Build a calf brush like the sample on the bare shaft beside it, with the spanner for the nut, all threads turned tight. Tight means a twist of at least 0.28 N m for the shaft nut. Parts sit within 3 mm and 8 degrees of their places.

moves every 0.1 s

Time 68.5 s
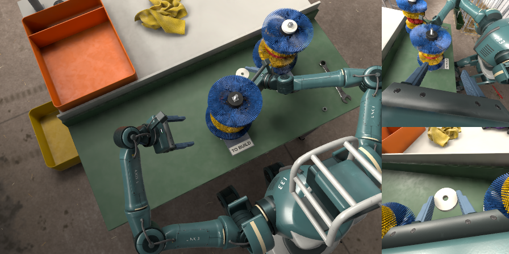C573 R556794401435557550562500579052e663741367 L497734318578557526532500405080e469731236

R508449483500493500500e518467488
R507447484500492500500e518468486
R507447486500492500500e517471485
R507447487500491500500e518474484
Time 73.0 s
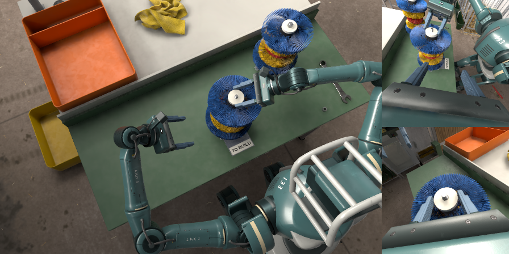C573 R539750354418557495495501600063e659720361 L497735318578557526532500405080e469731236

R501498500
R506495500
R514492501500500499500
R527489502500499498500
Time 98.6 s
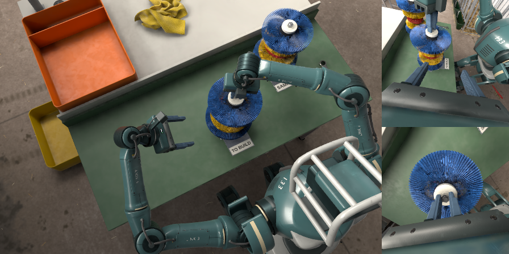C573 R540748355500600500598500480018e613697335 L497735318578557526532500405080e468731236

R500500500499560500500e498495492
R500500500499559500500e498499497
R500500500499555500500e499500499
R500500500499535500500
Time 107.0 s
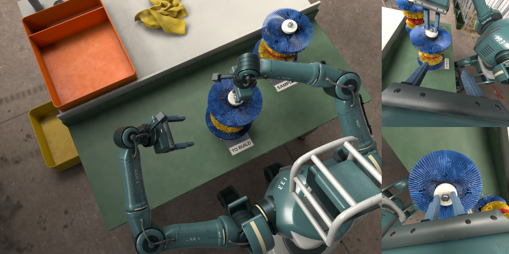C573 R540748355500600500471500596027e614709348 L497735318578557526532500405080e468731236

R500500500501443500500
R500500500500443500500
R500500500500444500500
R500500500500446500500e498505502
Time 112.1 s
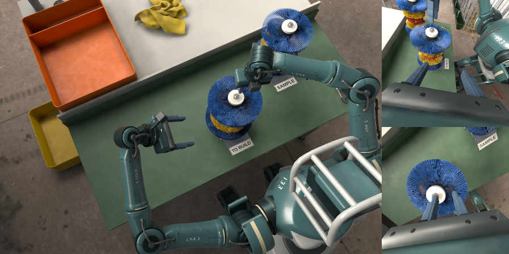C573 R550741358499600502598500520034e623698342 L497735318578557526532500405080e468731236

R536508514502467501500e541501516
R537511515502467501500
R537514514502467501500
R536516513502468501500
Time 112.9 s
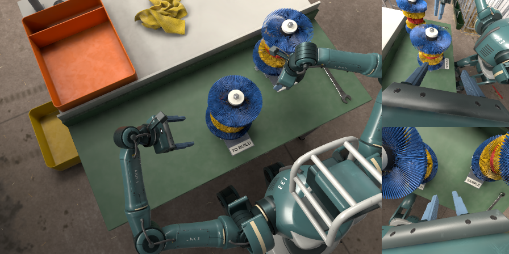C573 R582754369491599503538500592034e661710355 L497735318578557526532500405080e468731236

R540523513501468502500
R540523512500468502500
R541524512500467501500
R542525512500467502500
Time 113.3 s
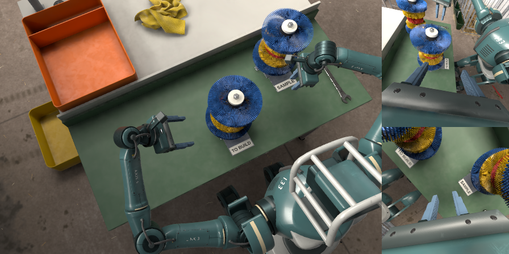C573 R600764374487599498491501600034e678723355 L497735318578557526532500405080e468731236

R542525511500467502500
R543526512500467502500e532525490
R542525512499467502500
R543526512499467501500
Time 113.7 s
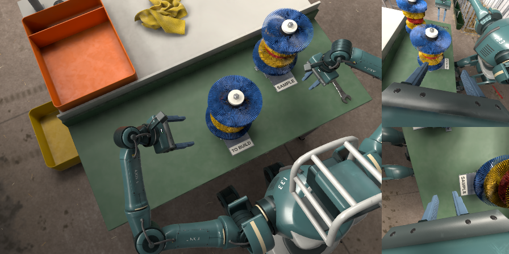C573 R618775379486599490445500584034e692734351 L497734318578557526532500405080e468731236

R543526511499467501500
R543525511499467501500
R543525512499467501500
R542524512499467501500
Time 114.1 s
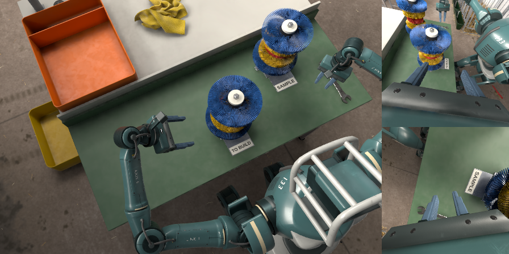C573 R637786383490598482413500549034e700743346 L497735318578557526532500405080e468731236

R543524513498466500500
R542524513498467500500
R543524513499466500500
R542523512499467500500
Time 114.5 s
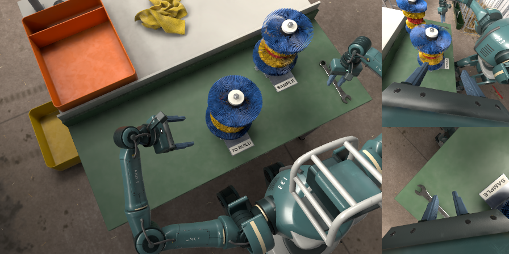C573 R655796388499597477400500502034e704747343 L497735318578557526532500405080e468731236

R538521511499470499500
R532518510499474499500e501500498
R522512508499481499500
R513507505500488499500
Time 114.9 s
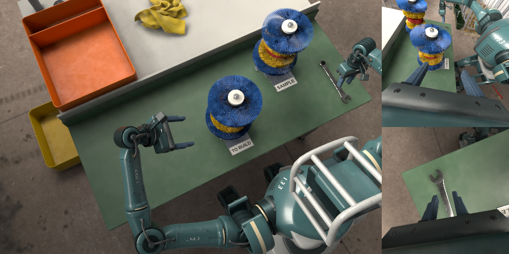C573 R669804391509597476406500465034e705748342 L497735318578557526532500405080e468731236

R506504502
hold
R500500500500500500500
hold
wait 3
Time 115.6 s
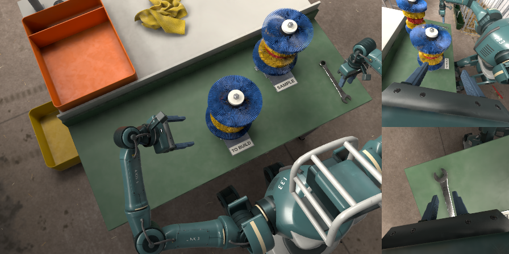C573 R671805392511597476408500461034e705748342 L497735318578557526532500405080e468731236

R500512501500499500500
R500524502
R500531502500498500500
R499532502500498501500
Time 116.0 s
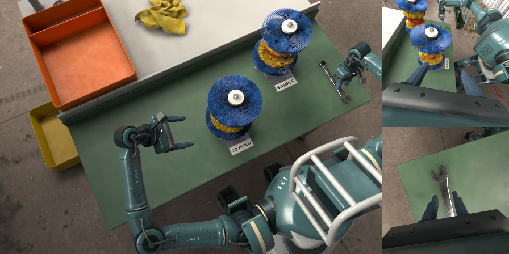C573 R671815392511596476409500459034e704750343 L497735318578557526532500405080e468731236

R499523502500498501500
R500512501
hold
hold
hold
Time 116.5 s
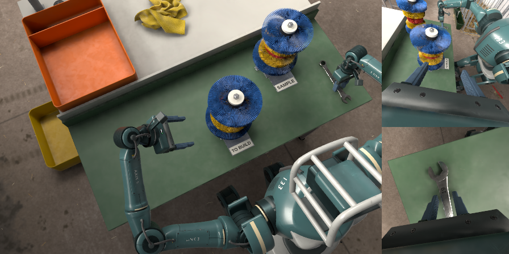C573 R671819393511597477409500458034e704750344 L497735318578557526532500405080e468731236

hold
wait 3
R500502500500500500466
R500500500
hold
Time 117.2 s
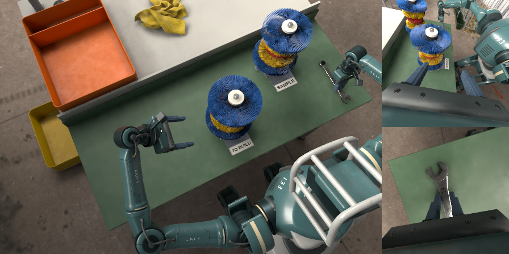C573 R670819393511597477409501458021e704750344 L497735318578557526532500405080e468731236

hold
hold
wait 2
R498492499
R496482498500501500500
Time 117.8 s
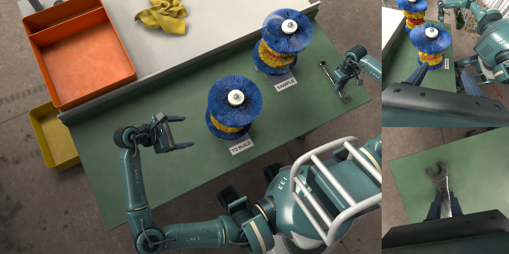C573 R670818393511597476409500458020e704750344 L497735318578557526532500405080e468731236

R489469494500502500500
R481458490500503500500
R475453486500504500500
R471452484500505500500
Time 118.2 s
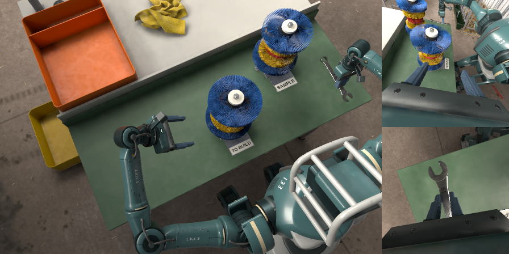C573 R663802389510597477408500462020e704748343 L497735318578557526532500405080e468731236

R470455482499505500500e493485505
R468456481499506501500
R467457480500507501500
R466459479500507500500
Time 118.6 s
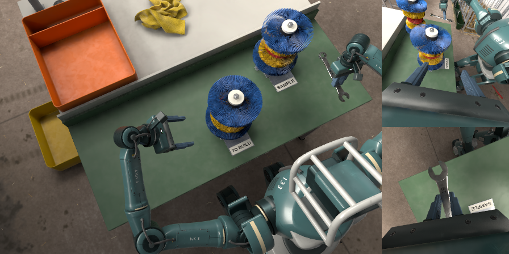C573 R649783382507597476404500470020e700742346 L497735318578557526532500405080e469731236

R464460478499508500500
R463462477499509500500
R462464476500510500500
R460467475500511501500e480477508
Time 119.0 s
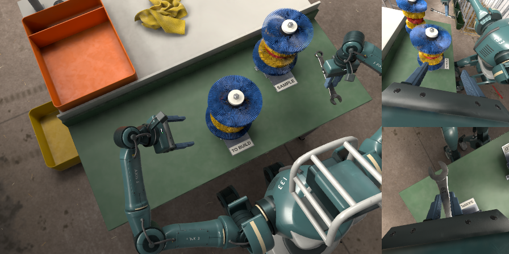C573 R633766372505597475401501483020e693734350 L497735318578557526532500405080e469731236

R457470475499513501500e477475508
R455473477499514500500e474475508
R451477480499515500500e469476508
R448480484499515501500e466477507
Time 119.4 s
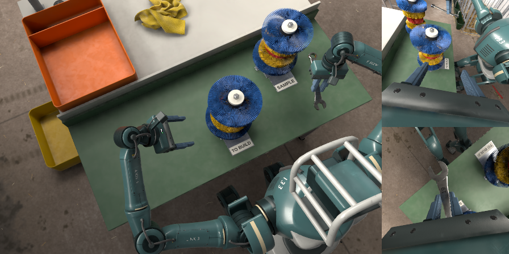C573 R614755363500596474400501503020e682723354 L497735318578557526532500405080e468731236

R446481490499514501500e461477507
R446480496500513501500e457478505
R446480501500511500500e454480503
R447479504500509500500e451482501
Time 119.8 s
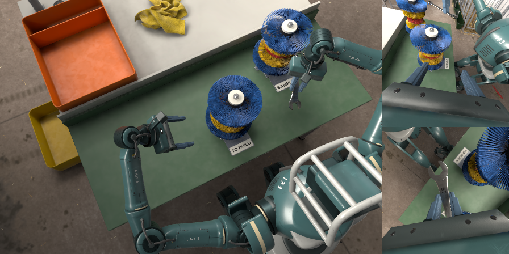C573 R591746361495596474402500522020e663714357 L497735318578557526532500405080e468731236

R447477505500508501500e449483498
R449476507501507501500e448486494
R451475508501506500500e446489490
R456477507500505500500e447492488
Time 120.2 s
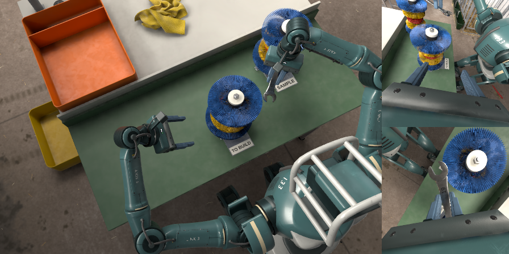C573 R568736364492596474405501532020e640707355 L497735318578557526532500405080e468731236

R467483506500504501500
R479489504
R491494503501501500500
R497498501
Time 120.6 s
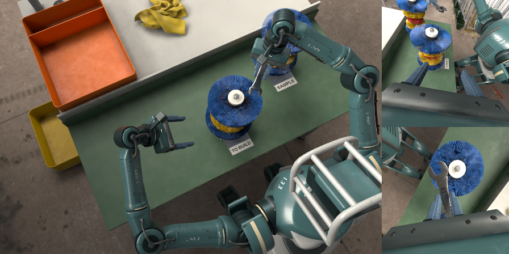C573 R558731366490596475407500536020e627706351 L497735318578557526532500405080e468731236

hold
hold
hold
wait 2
R496504505
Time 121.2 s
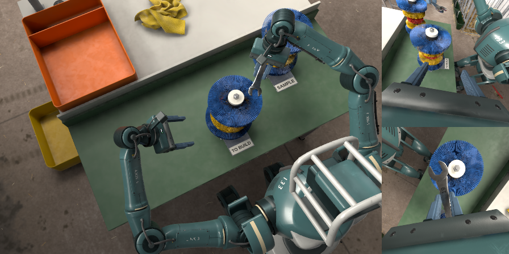C573 R558731366490596475407500536020e627706351 L497735318578557526532500405080e468731236

R492510510
R486518516
R483522521501500501500
R481525522
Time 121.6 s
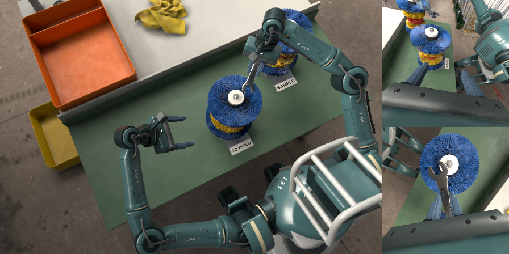C573 R553738372490596475407500536020e620711352 L497735318578557526532500405080e468731236

R481525519
R484523508
R490519497
R496510491
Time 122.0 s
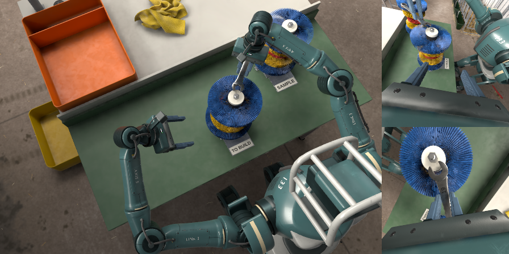C573 R546748376490597476407499536020e614717353 L497735318578557526532500405080e468731236

R499502491
R499499492
R499499493
hold
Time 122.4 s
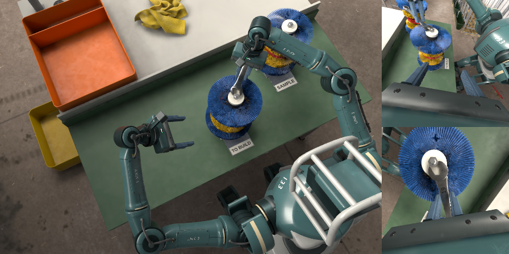C573 R546749373490597476407499536020e616716354 L497735318578557526532500405080e468731236

hold
hold
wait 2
R500500495
R500500491
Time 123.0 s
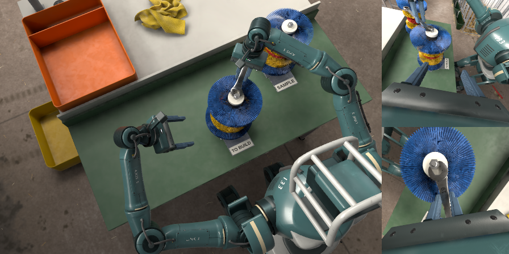C573 R546749372490596476407499536020e616716354 L497735318578557526532500405080e468731236

R501499492500504500500
R504499495500508500500
R507499497500513500500e519491502
R509499496500517500500
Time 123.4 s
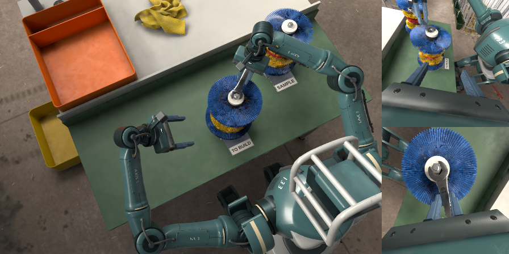C573 R547749370487597477411499546020e622713355 L497735318578557526532500405080e468731236

R510498494500519500500
R509498494499519500500
R508498493499519500500
R508499493499520501500
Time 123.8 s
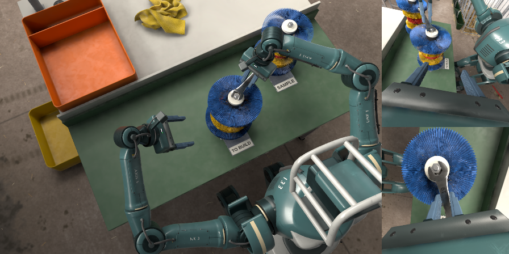C573 R551749367482597482428499569020e631710355 L497735318578557526532500405080e468731236

R507499492499520501500
R507499492499519500500
R506499491500519500500e516488492
R506499490500520500500
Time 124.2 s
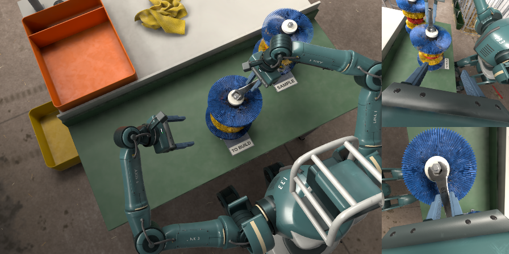C573 R554749364477597488450499586020e639706353 L497735318578557526532500405080e468731236

R505499490500520500500
R504499490499520500500
R503499489499520501500
R502499489500520501500
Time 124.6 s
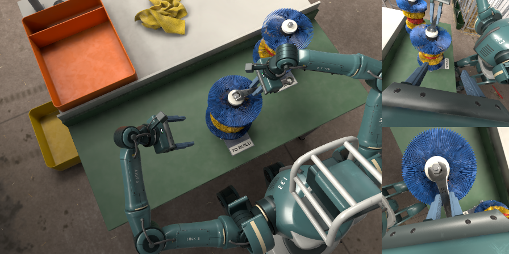C573 R556749360475597495476499597020e644701350 L497735318578557526532500405080e468731236

R501499489500520500500
R500499489499520500500e503486486
R499500489500520500500
R499500489500519500500
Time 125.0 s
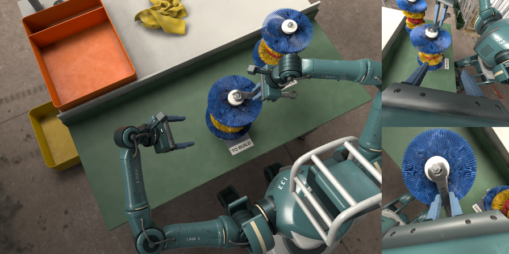C573 R557749355474597502504499600020e646696344 L497734318578557526532500405080e469731236

R498500492500516500500
R498500495500511500500
R498500497
hold
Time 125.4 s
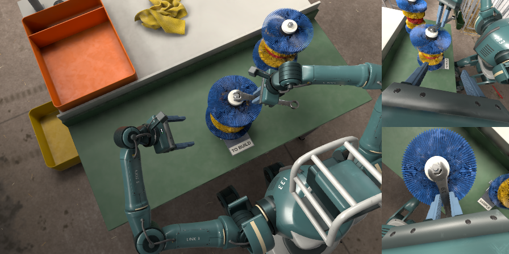C573 R557748353475597506519499598020e645693341 L497735318578557526532500405080e468731236

hold
R500500502500498500500
R501500504500495500500
R501499504500495500500
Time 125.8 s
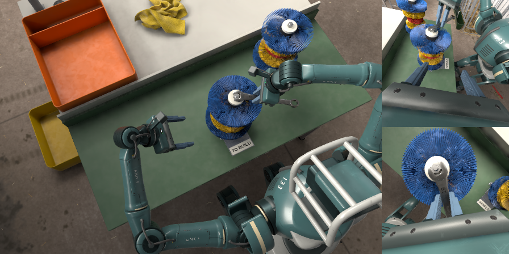C573 R557749353474597505515499599020e646694342 L497735318578557526532500405080e468731236

R501499502
hold
hold
R503494501
R508488502
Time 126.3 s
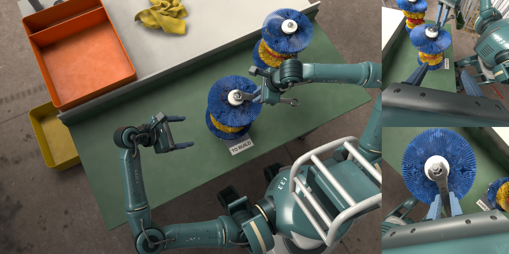C573 R558748354474597505514499599020e646694342 L497735318578557526532500405080e468731236

R519484506500496500500
R530486510500491500500
R542495513500484500500e539513509
R548504515500478500500e544520511
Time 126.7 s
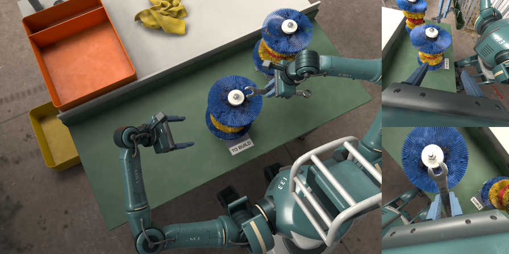C573 R570743357473596501501499600020e658697344 L497735318578557526532500405080e468731236

R551513516500476500500e545526512
R549518516500475499500e541530511
R548522516500475499500e537532509
R546525517500475499500e533531506
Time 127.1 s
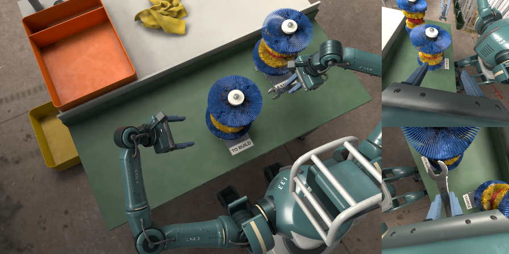C573 R591750363475596491465499594020e676710348 L497735318578557526532500405080e468731236

R545527516500475499500e530530504
R544529517500474499500e528530502
R542531516501474500500e524529500
R541533517501474500500e522528499
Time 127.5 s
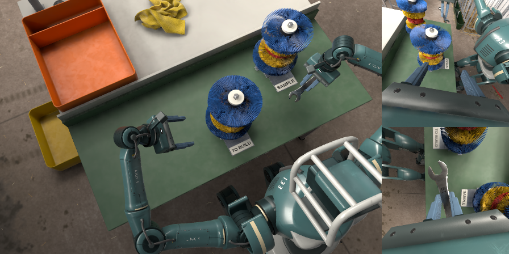C573 R610763370480596482432499574020e689723349 L497735318578557526532500405080e468731236

R540534517501474499500e518524498
R540534518501474499500e515522497
R540534518501474499500e514521496
R540534518501474499500e513520496
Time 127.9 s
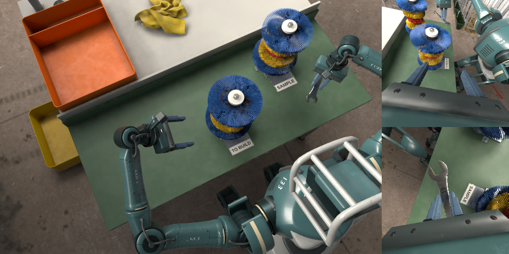C573 R628778377488596477410499543020e696733348 L497735318578557526532500405080e468731236

R540534517501474499500e511517496
R541534517501474500500e510515495
R542533518501475500500
R542533518501475500500
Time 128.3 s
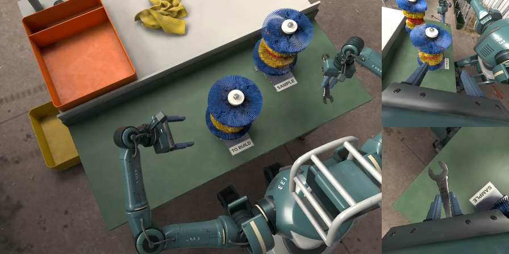C573 R646793384497597474400499506020e701740345 L497735318578557526532500405080e468731236

R541533518501475500500
R541534517501475500500
R539535516501477500500
R535535515501480500500
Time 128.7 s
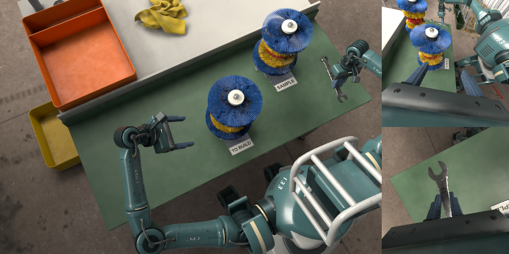C573 R663808390506597475404499471020e703746344 L497735318578557526532500405080e468731236

R524530510501486500500
R513522505501492500500
R505514503
R501507501
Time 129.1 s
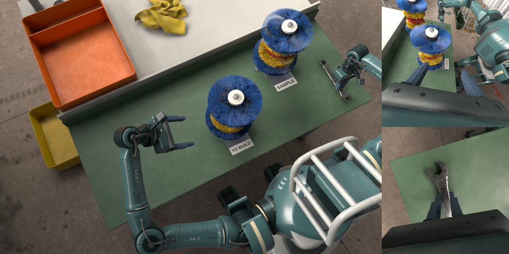C573 R671818393510597477409499458020e704748344 L497735318578557526532500405080e468731236

hold
R499500500
hold
hold
R500500500500500500516
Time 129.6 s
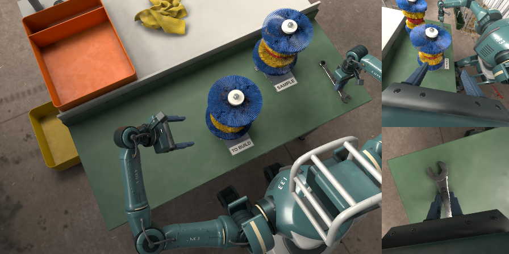C573 R671819393510597477409499458020e703748344 L497735318578557526532500405080e468731236

R501500501
R501500501500501500500
R500499500
R499493499e502504499
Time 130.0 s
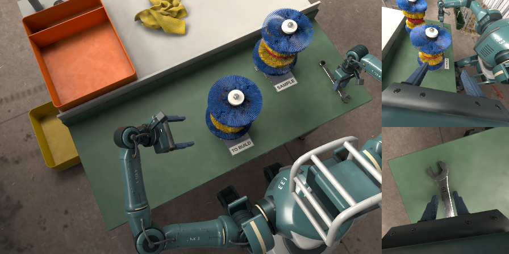C573 R671818393509597477409499459036e703748344 L497735318578557526532500405080e468731236

R498485498
R493474494
R487464491
R482459489
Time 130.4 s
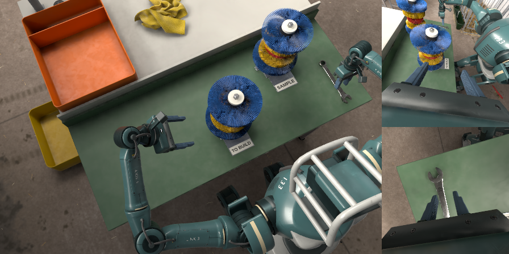C573 R667806391509597477409499459036e705748342 L497735318578557526532500405080e468731236

R479458489500500499500
R478457490e493487506
R479458491e492484506
R481462491e492484505
